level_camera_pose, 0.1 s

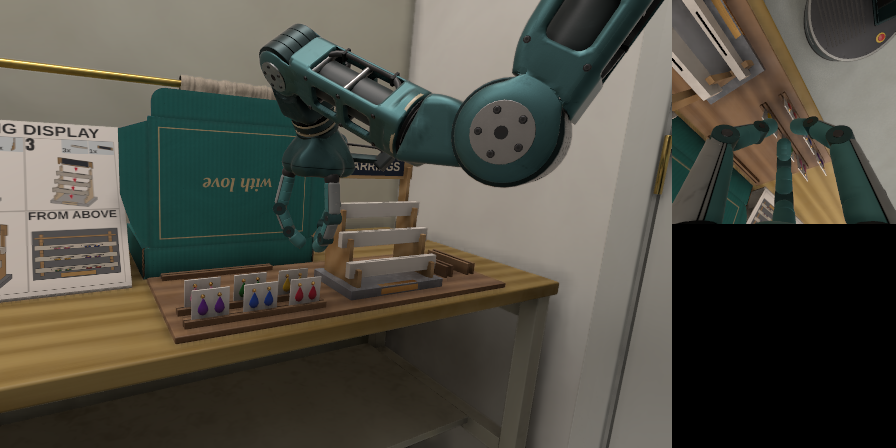R -24 140 611, -2 100 5, -49 3 -87, 19, tips 0 -18 152, 15 9 152, -15 9 152. Base. Camera 254, 1 19 98, 100 -6 0
R494535403498600505451503413019t500500500i500500500m500500500 B500500500

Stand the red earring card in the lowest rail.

R492541401497600504451502413019
